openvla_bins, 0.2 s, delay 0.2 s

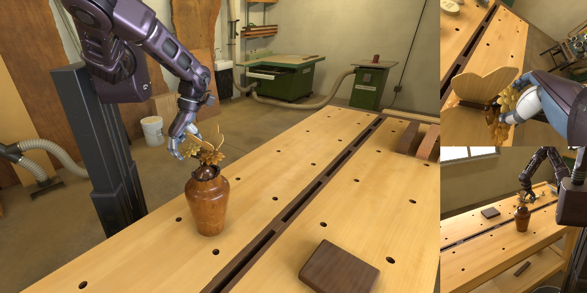R -84 11 659, 33 80 50, -86 48 -20, 54, tips 13 6 105, 20 73 106, 5 72 105, -9 36 47, -18 35 43. Camera 607, -4 -88 -47

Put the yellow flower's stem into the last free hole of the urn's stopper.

128 129 128 128 128 128 125 128 128 128 128 128 128 128 128 128 128 128 128 128 128 128
